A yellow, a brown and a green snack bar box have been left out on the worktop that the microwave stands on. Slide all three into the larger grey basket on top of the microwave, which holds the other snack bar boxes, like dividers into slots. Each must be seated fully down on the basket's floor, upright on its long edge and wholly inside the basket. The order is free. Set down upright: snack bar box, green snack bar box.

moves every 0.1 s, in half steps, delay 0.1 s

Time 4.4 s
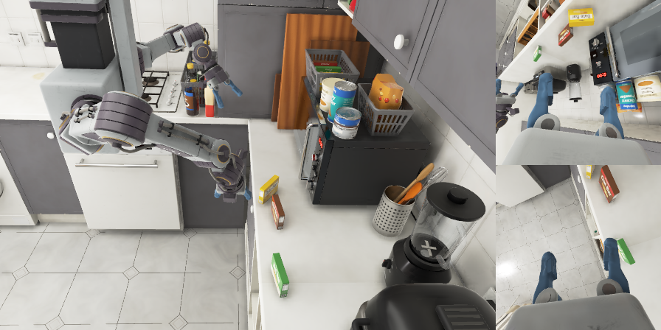C537 R498665431506587548600497493072e449580385 L493642528557575465572475565072e436610595

hold
L500498500
hold
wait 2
B500500498
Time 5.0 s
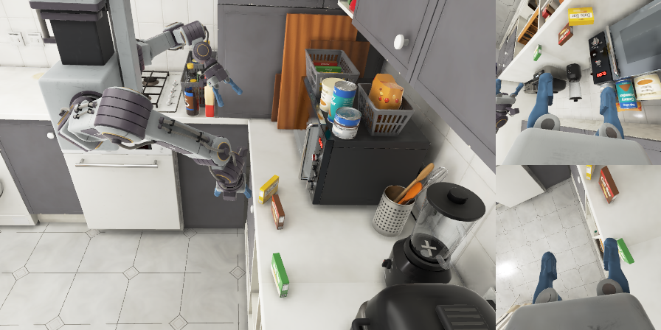C537 R498664431506587548600497493072e449578385 L493641528557575465572475565072e436608595

B500499491
B500498481
B500498471
B500497462
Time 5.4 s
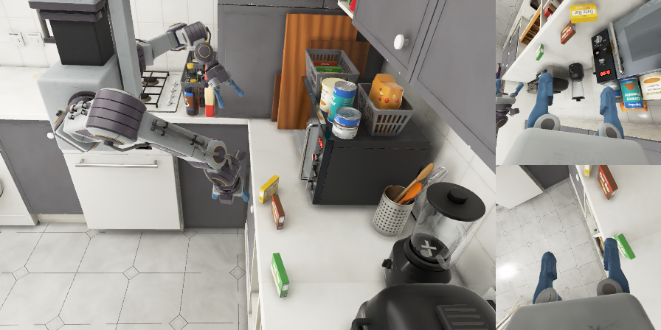C537 R496664427508587548599497489072e447578383 L495641523555575463575476562072e439607593

B500496454
B500495446
B501495438
B501494432
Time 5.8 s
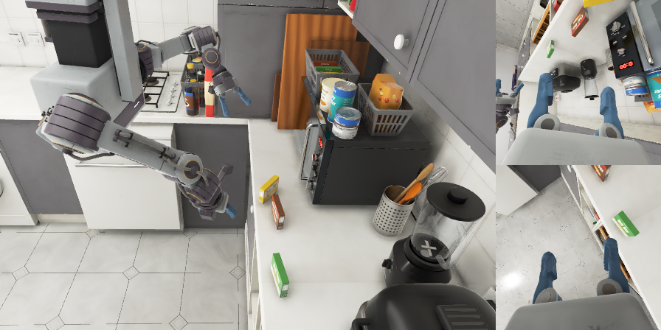C537 R487664411515587546596497474072e433578376 L500641507549575455583476550072e454607585

B501494428
B502494424
B503493422
B503493420
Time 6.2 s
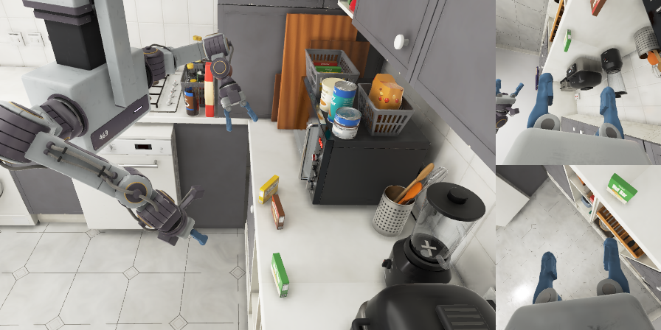C537 R470664390525587541588497453072e410578368 L504641480538575446592476530072e476607567

B502493420
B502494421
B503494424
B503494428
